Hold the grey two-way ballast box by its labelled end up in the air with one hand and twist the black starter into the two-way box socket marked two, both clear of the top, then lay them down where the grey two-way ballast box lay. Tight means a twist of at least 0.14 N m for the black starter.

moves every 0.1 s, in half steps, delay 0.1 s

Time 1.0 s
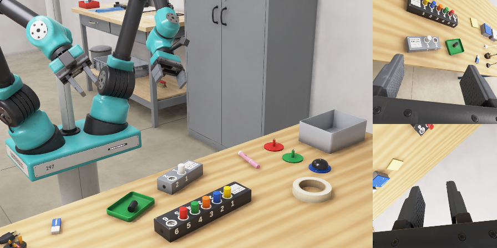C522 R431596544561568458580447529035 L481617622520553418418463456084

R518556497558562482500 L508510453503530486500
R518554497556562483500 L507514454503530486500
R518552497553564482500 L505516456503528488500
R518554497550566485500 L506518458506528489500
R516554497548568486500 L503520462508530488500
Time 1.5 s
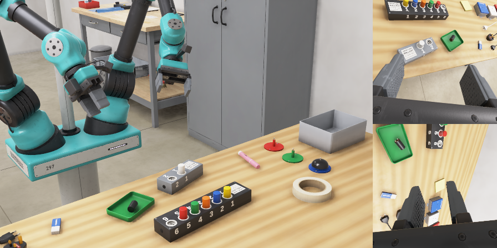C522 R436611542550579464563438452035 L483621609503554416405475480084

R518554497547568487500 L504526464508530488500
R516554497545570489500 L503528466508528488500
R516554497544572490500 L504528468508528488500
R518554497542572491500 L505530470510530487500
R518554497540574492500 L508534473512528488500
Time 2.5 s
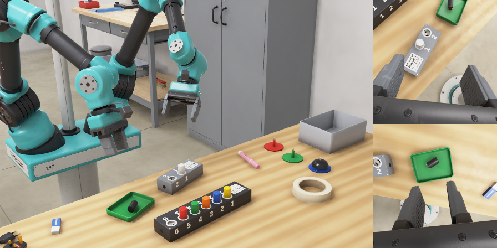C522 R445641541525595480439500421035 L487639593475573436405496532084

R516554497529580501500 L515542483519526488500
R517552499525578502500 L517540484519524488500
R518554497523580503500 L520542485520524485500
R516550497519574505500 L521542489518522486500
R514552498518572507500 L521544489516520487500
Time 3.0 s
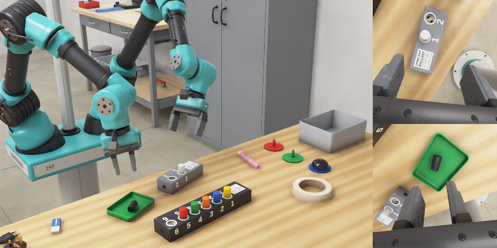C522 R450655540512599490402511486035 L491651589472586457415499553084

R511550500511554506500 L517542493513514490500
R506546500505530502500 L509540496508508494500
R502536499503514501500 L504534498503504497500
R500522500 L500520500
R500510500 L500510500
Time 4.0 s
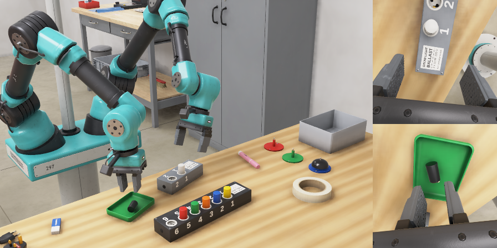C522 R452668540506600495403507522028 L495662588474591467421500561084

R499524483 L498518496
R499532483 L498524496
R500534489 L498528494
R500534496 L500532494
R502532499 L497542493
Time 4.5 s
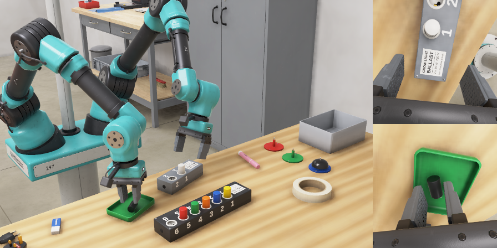C522 R452676536506600495403507521028 L494668586474591467421500561084

R502526499500500500497 L497550493
R501520493 L497550493
R500516489 L496544495
R498510490 L497534497
R499504492 L499518498
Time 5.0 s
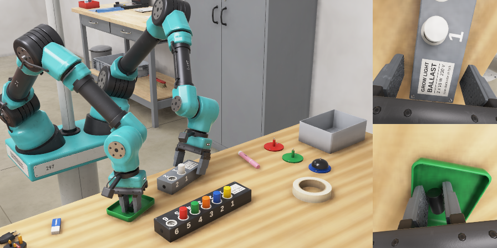C522 R452682535506600495403507521025 L493681585474591467421500561084

L499508498
hold
hold
R500500500500500500475 L500500500500500500460
L500500500500500500460
L500500500500500500460
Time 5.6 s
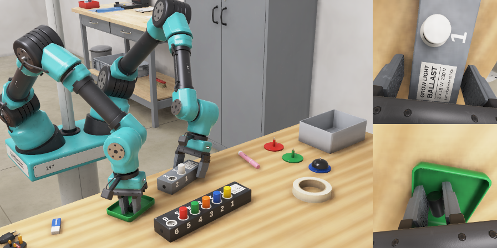C522 R452682534506600495403507521020 L493683584474591467421500561082

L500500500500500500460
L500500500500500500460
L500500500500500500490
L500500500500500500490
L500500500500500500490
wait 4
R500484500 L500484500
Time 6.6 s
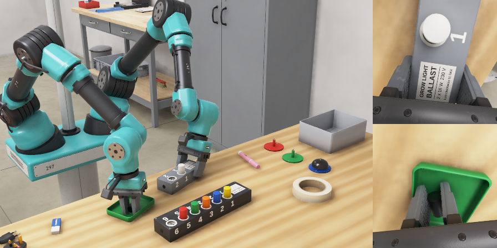C522 R452682534506600495403507521019 L493683584474591467421500561060

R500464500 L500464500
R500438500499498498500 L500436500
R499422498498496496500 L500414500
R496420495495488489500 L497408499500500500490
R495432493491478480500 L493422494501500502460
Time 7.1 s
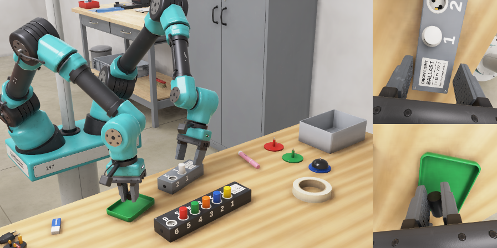C522 R452670534507600494402508520019 L493670585474591467421500561061

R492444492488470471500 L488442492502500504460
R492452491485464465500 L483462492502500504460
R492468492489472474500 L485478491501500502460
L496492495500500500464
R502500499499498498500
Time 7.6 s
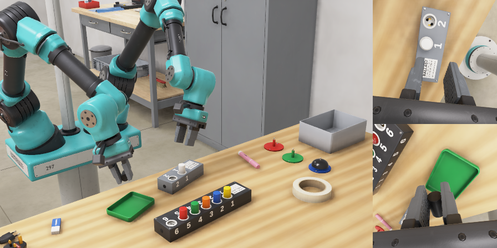C522 R450656532533594490406533493019 L490656583473591468421498561027

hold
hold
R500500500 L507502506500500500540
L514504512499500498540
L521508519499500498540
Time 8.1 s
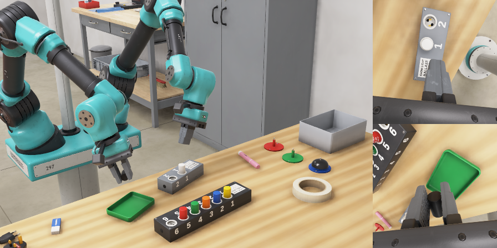C522 R451656532534593489406533492019 L490656583473591467421498561000

L525514522499500498540
L518524516499500498540
L508532508500500500540
L503528503500500500540
L501516502500500500540
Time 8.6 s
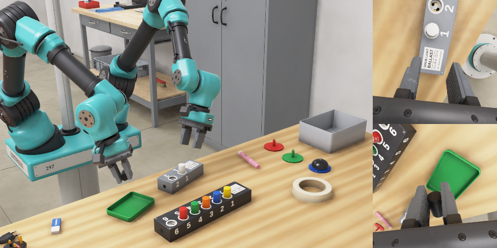C522 R451655532534593489406533492019 L495661587474591467421500561045

L500506500
hold
hold
L500500500
L500502500
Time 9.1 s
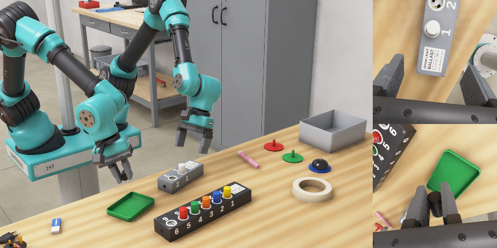C522 R451655532534593489406533492019 L495663587474591467421500561085

L499514498
L498530496
L495554493499502498500
L493570490
L494568492
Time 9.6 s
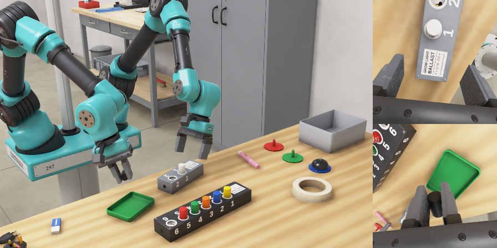C522 R451655532534593489406533492019 L495670586474591467421500562085

L496552495
L497532497
L497520497
L499510498
hold
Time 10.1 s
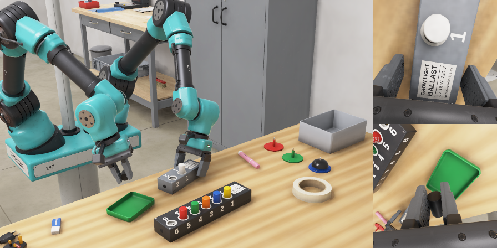C522 R451655532534593489406533492019 L494683585474591467421501562085

hold
L500500500500500500460
L500500500500500500460
L500500500500500500460
L500500500500500500460
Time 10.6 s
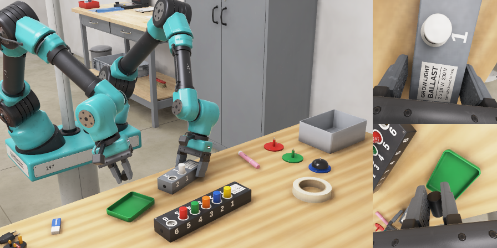C522 R451655532534593489406533492019 L494683585474591467421501562069

L500500500500500500460
L500500500500500500490
L500500500500500500490
L500500500500500500490
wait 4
R499494498497494493500 L500484500
R497486497494486485500 L500464500
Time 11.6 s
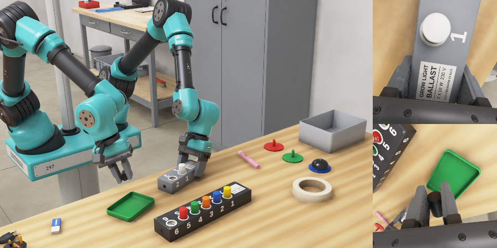C522 R451655532535593489406534491019 L494683585474591467422500562060

R492478497491478478500 L499438498
R491472495488472472500 L500418500
R491470495488472471500 L497416499
R494472496488472472500 L495426498
R495470498486472473500 L490438496499500503500
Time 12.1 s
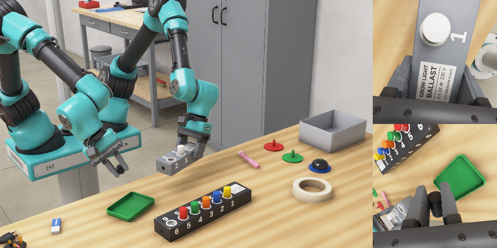C522 R449649531558581491422552467019 L493665585475591468422500562060

R496472500488472472500 L486458493502500504500
R496470500488470471500 L483470490502500504500
R496468502487468469500 L480474489502500504500
R497466503486466467500 L480478489502500504500
R498466505485464465500 L479480487502502504500
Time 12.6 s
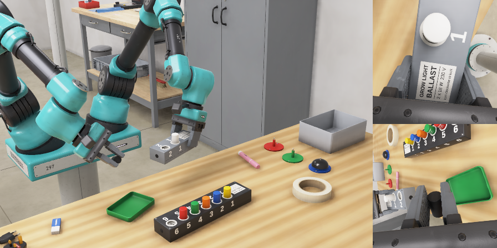C522 R448640531579562501450564441019 L489655582473591470422497562060

R501462508485464465500 L477480488502502504500
R505464511485466465500 L480480489502500504500
R503466512485464465500 L480480489502500504500
R506466515485464465500 L479480487502500504500
R508464518485464465500 L477480488503500503500
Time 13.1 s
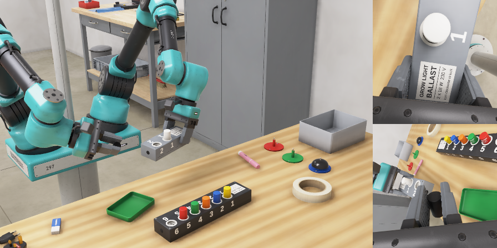C522 R448630533591535522495562422019 L483650579470592473422494563060

R509466520485464465500 L478480490502502504500
R509468520485466465500 L480480489502502506500
R512466523485466465500 L479480487
R515468524486464467500 L477480488502500504500
R515466524486464467500 L480478489502500504500
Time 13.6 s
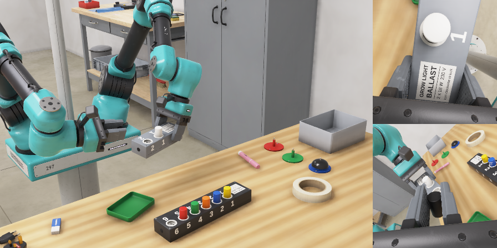C522 R451620539587510548540544420019 L476646576468592476423489563060

R515470524486466467500 L480480489502500504500
R516480528488470471500 L480480489502500504500
R517492530489474474500 L479480487502502504500
R517510530495484483500 L477480488502502504500
R513524525500492494500 L478482490502500506500
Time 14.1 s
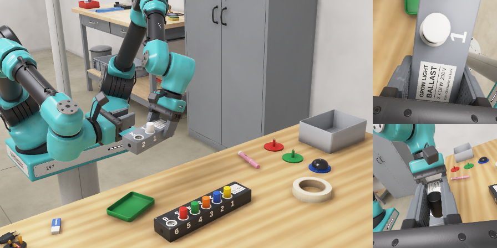C522 R456615546571495570570520431019 L471641572465591479424486563060

R510524518499498498500 L485484491
R507516510 L489488494
R502508506
hold
hold
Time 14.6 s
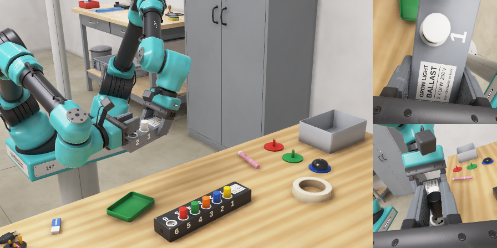C522 R457619550570494571571518432019 L467638571464591480424484563060

L500496500
hold
R499504503
R499510507
R497514508
R499512507499500498500
R498512505
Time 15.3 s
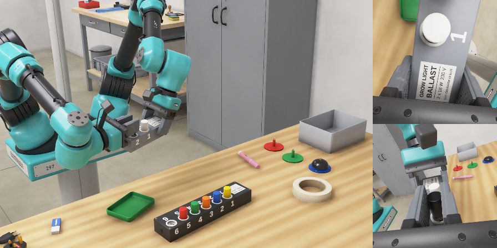C522 R457622551570494571571518432019 L467638571464591480424484563060

R499512503
R498510501
R499508503
R499508503
R500508500
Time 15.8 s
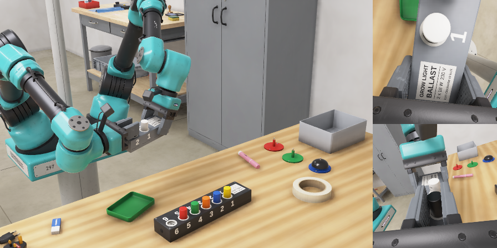C522 R457624552570494571571517432019 L467638571464591480424484563060

R498508501
R498506501
hold
hold
hold
R500500500497510503500
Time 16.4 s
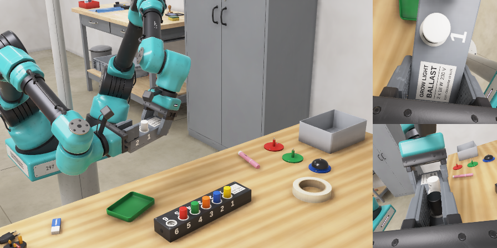C522 R457626552570493571571517432019 L467639571464591481424483563060

R502500499496522506500
R502500499496528506500
R501502497496534506500
R499502498496536506500
R499502498494536507500
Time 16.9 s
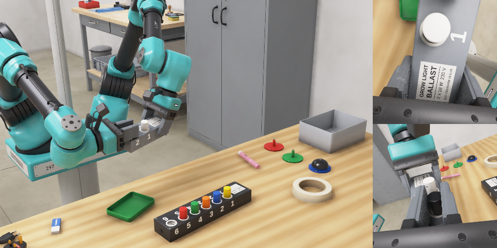C522 R457625552583497556555518418019 L468638571464591481424483563060

R501500497494536507500 L500496500498500501500
R501500497496536506500
R499500498496534506500
R499500498496534506500 L500496500
R499500498496536506500
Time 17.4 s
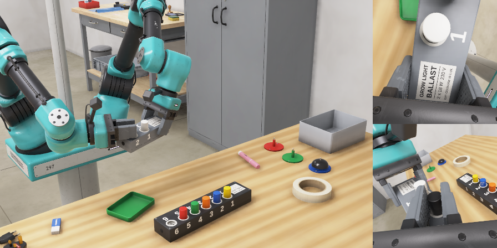C522 R457626551597503524523516404019 L467638571463591481424483563060

R501502497496536506500
R499500498496536506500
R499502498496534506500
R499500498496530506500
R499502498498526505500
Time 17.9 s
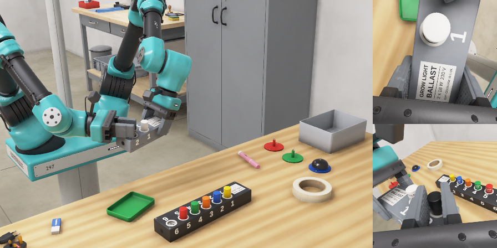C522 R457626551599508490489513402019 L467638571463591481425483563060

R500500500497518503500
R500500500499512503500
R500500500
hold
hold
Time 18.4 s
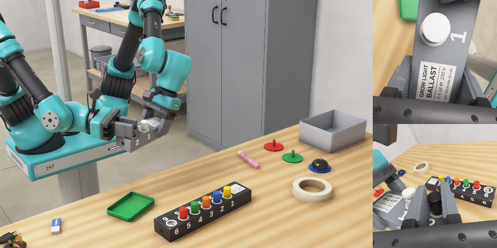C522 R457626550596510475474512404019 L467638571463591481425483564060

R500500500499504503500
R500500500499508503500
hold
hold
hold
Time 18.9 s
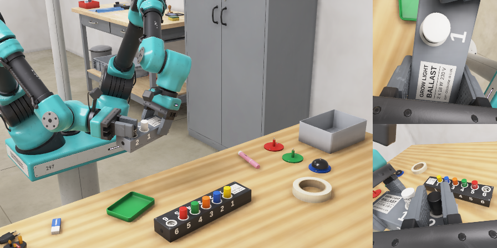C522 R457626550595511472471511405019 L467638571464591481425483564060

hold
hold
R500500500500502500510
R500500500500502500508
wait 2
R494496500
R486490504
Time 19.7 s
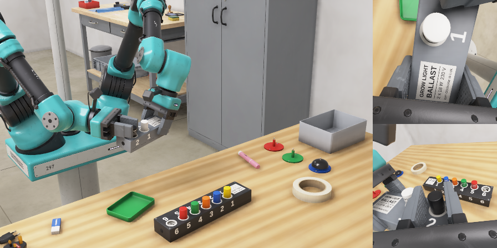C522 R457626550595511471470511405027 L467638571464591481424483563060

R471482508
R456474510
R454472509500500500513
R466480508
R478486505
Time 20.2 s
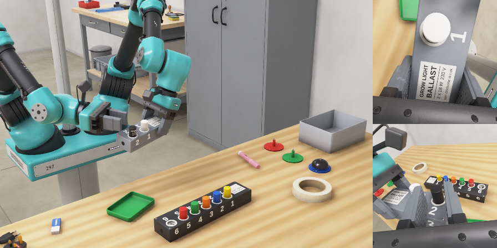C522 R449621552595511471470511405027 L467638571464591481424483563060

hold
hold
hold
hold
hold
L510506504498500501500
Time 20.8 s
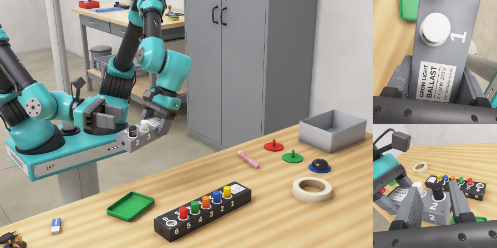C522 R446619553595511471470511405040 L467638571464591481424483563060

L522516510496500500500
L536530519492498497500
L547538528491498495500
L554544531491498495500
L554546529489498494500
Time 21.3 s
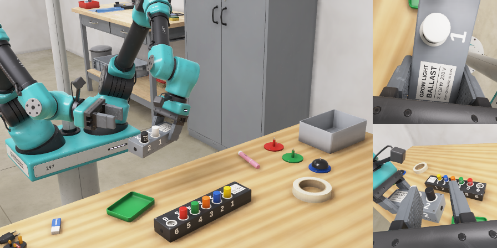C522 R446619553595511471470511405040 L476646576467591476423489563060

L554550529489498494500
L554556529491498495500
L550570526491498495500
L542584521491500495500
L526584515495500498500
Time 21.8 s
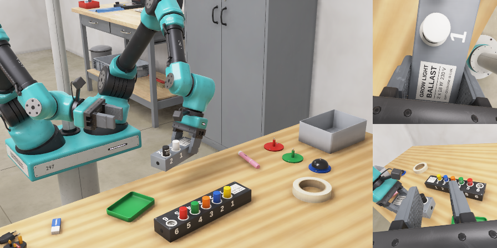C522 R446619553595511471470511405040 L491664583473591468421499562060

L509570507
L503558501498500501500
L502544499
L500528500
L498516501
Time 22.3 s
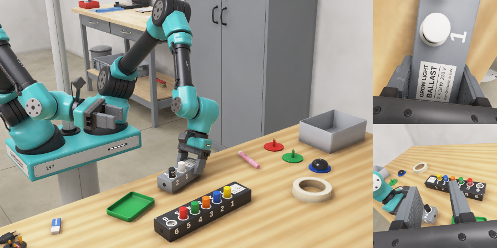C522 R446619553595511471470511405040 L493682584474591467421500562060

hold
hold
hold
L500496500498500501500
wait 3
L500500500500500500518
hold
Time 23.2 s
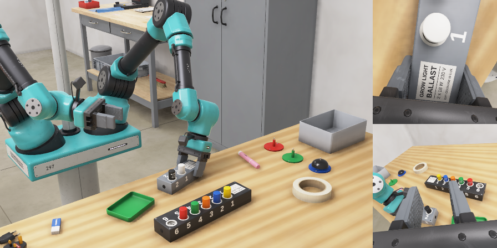C522 R446619553595511471470511405040 L493683585474591467421500562060

hold
hold
L501496502500500500516
L503482503
L505462507
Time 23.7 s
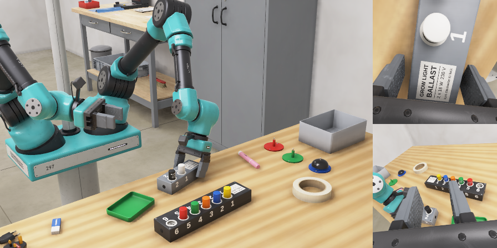C522 R446619553595511471470511405040 L493682585474591467421500562087

L509436511
L511418515
L511412517
L511420515
L508442509
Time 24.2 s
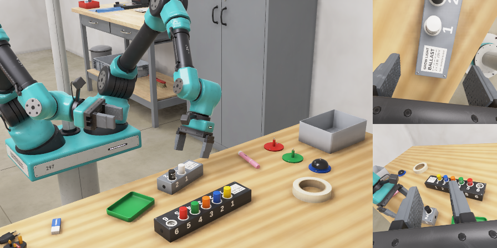C522 R446619553595511471470511405040 L496664588474591466421500562094

L505462507
hold
L500498500
hold
hold
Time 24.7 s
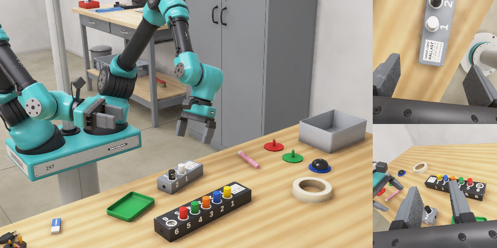C522 R446619553595511471470511405040 L497655589474591467421500562094

hold
hold
hold
hold
hold
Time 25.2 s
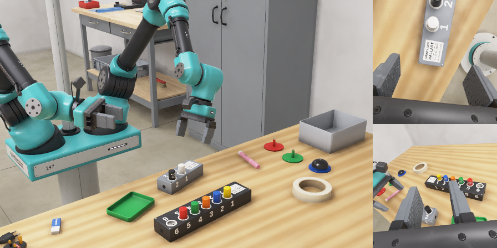C522 R446619553595511471470511405040 L497655589474591467421500562094

hold
hold
hold
hold
hold
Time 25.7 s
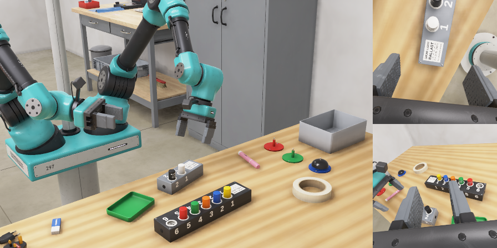C522 R446619553595511471470511405040 L497655589474591467421500562094

done
